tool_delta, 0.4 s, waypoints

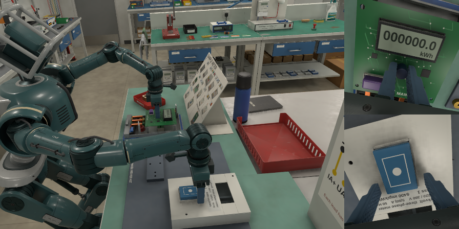R 54 634 599, 0 100 0, -8 0 100, 70. L -98 628 1078, 0 100 1, 6 1 -100, 17. Base. Camera 710, -2 51 86, 100 5 0

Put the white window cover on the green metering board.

R500500508500500500450 L499501516500500500483 B500500500
